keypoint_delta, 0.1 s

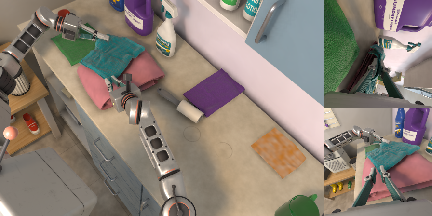R -121 944 697, -45 43 78, 87 0 50, 15. L -171 971 944, 96 27 -9, 27 -96 -3, 5. Camera 1050, 7 85 52, 100 -8 0

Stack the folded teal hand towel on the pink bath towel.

R500500500 L500499500503490500497510500
